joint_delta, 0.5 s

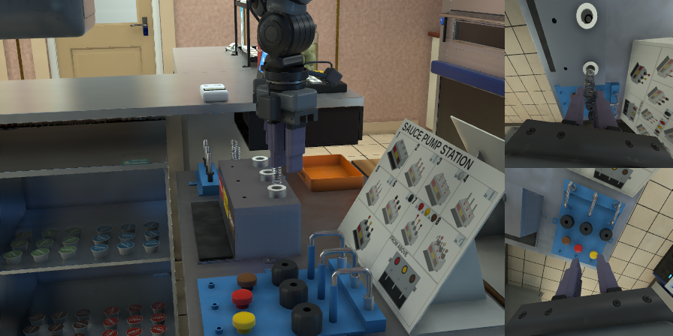R joints 97 68 -110 111 -77 -2 -77, 415 -384 273, 0 0 -100, 49 -87 0, 29. L joints 88 -4 -105 75 -66 6 64, 453 -118 241, -5 -17 -98, 96 -27 0, 20. Torso joints 580. Base. Camera 217 -1286 561, 15 94 -31, 99 -16 -2

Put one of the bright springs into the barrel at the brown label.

L488494488487507490493495 B500500500
